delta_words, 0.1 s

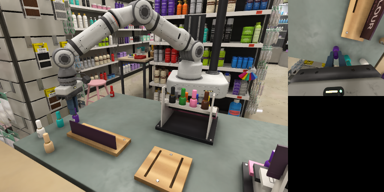R -304 310 604, 0 100 0, -18 0 -98, 14. Base. Camera 366, -1 38 93, 100 1 0

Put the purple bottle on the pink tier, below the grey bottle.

R right 7 up 8 away 1 cw 1 close 14 B500500500
